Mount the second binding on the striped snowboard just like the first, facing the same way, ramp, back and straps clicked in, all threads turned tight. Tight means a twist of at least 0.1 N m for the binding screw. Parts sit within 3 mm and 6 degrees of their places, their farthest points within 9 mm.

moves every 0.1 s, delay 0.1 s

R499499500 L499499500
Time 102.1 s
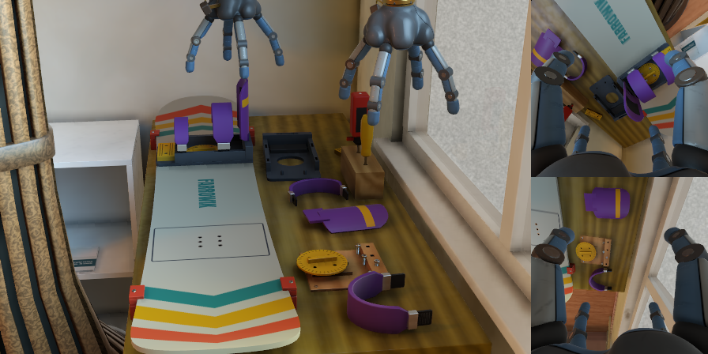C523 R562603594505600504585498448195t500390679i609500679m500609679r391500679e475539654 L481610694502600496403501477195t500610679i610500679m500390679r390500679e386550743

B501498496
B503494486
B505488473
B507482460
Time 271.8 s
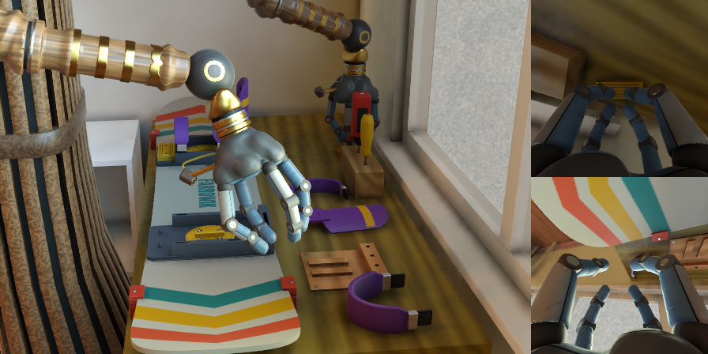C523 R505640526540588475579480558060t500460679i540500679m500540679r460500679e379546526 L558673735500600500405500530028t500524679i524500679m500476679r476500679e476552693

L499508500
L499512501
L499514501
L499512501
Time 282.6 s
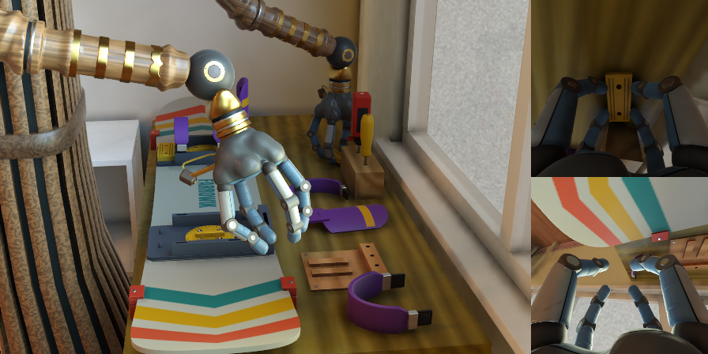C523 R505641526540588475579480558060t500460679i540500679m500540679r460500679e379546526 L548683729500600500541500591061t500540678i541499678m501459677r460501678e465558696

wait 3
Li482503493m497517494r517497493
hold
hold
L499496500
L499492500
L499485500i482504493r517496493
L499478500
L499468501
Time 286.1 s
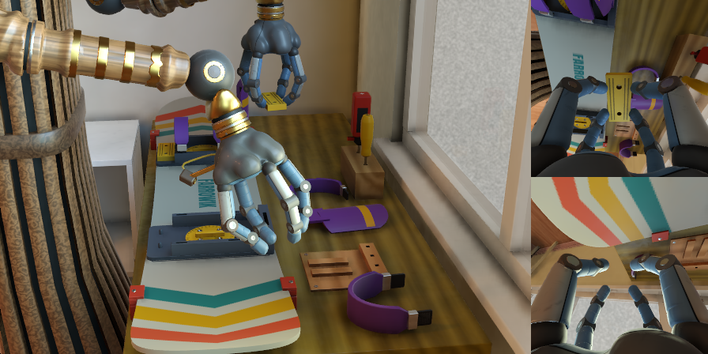C523 R505641526540588475579480558060t500460679i540500679m500540679r460500679e379546526 L497623660501600501552499585061t500540678i541499678m501459677r460500678e404568703

L470499456499503501500
L470499456499502500500
L470500456499502500500m494517494r516493494
L470500456499502501500
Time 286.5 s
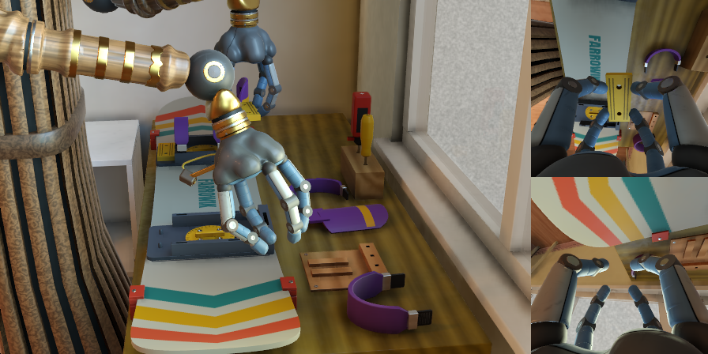C523 R505641526540588475579480558060t500460679i540500679m500540679r460500679e379546526 L485623643501600501555499583061t500540678i541499678m501459677r460500678e402568704

L470499457499502501500
L470499457499503500500
L470499456499503500500
L471499456500502501500
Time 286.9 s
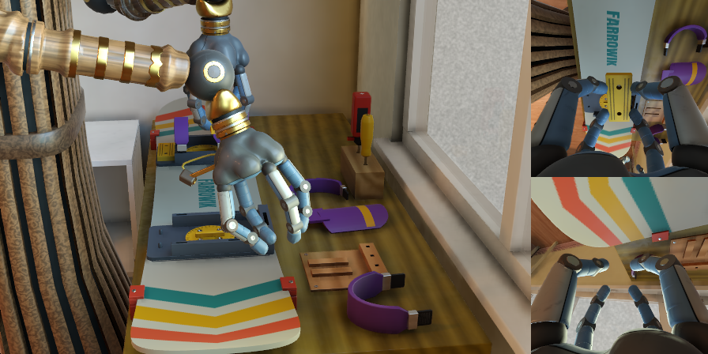C523 R505641526540588475579480558060t500460679i540500679m500540679r460500679e379546526 L469623621501600501559499581061t500540678i541499678m501459678r460500678e405568702

R499499501 L471499456500502501500
L471499456499502500500t500488495i482506493m493518493r517494493
L471500457499503500500
L473503461
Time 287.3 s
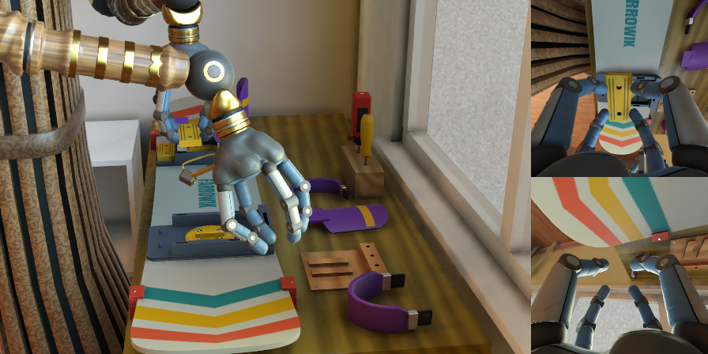C523 R505641526540588475579480558060t500460679i540500679m500540679r460500679e379546526 L455624602501600501561498579061t500540678i541499678m500459678r460500678e411569694

L476509465499502501500
L481519473
L487529482499501500500
L493539490499501500500
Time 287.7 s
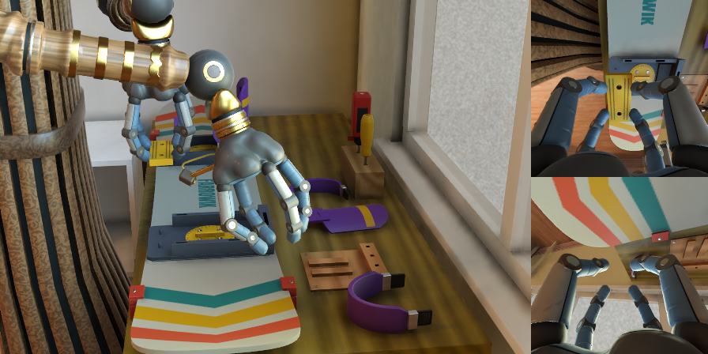C523 R505641526540588475579480558060t500460679i540500679m500540679r460500679e379546526 L447630590501600502563498578061t500540678i541499678m500459678r460500678e416569688

L497547496
L500549500498501500500
L501546501
L500540502
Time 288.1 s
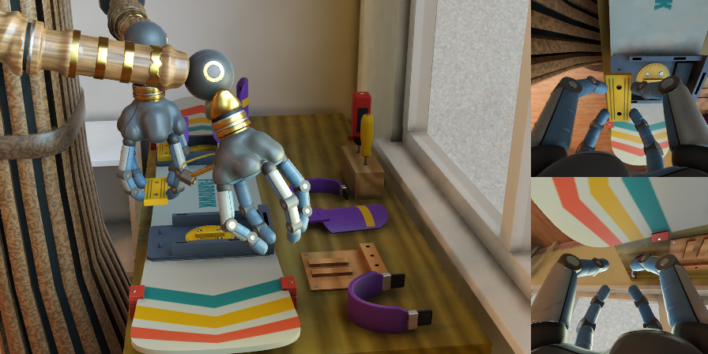C523 R505641526540588475579480558060t500460679i540500679m500540679r460500679e379546526 L445651588501600501564499577061t500540678i541499678m500459678r460500678e417569686

L500534502499500500500
L501525501
L501516501r517493493
L500508502
